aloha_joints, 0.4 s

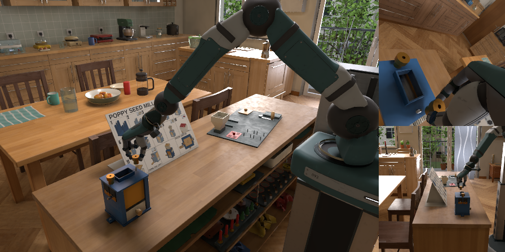R joints 63 41 100 1 -4, 349 -548 995, -3 -4 -100, 50 -87 2, 10, tips 15 30 124, 16 64 125, 7 45 62. Torso joints 739. Base. Camera 786 136 1474, -65 -63 -42, -70 72 1
[1.105, 0.713, 1.750, 0.012, -0.072, 0.10, 0.015, 0.030, 0.124, 0.016, 0.064, 0.125, 0.007, 0.045, 0.062, 0.739, 0.000, 0.000, 0.000]

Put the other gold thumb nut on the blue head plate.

[1.097, 0.711, 1.754, 0.010, -0.073, 0.00, 0.016, 0.040, 0.122, 0.017, 0.053, 0.123, 0.007, 0.045, 0.062, 0.739, 0.000, 0.000, -0.001]
